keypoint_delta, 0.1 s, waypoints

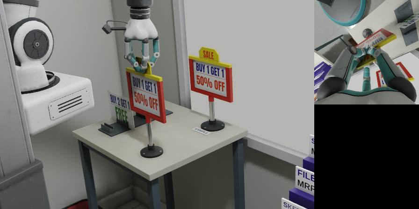R -87 416 1414, -9 100 -3, 77 8 63, 12, tips 0 -10 145, 10 -2 149, 8 13 146, -9 13 146, -11 -3 148. Base. Camera 707, -3 36 93, 100 9 0

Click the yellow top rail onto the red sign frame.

R497498500511501508493499493t500499499i498504498m500497498r501497498l503502498 B499499500
